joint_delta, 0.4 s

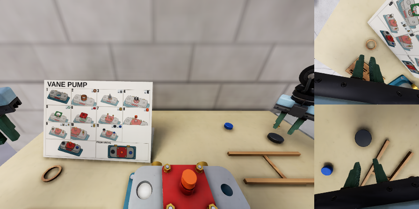R joints 139 60 -97 72 -85 99 -116, 567 -496 100, -1 0 -100, -79 -61 1, 30. L joints 150 70 -89 109 107 -110 -108, 441 386 186, 1 0 -100, 50 -87 0, 14. Torso joints 301. Base. Camera 236 0 406, 86 0 -51, 0 -100 0

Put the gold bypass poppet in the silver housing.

R467454472302494453416500 L498501499501499502500500 T501
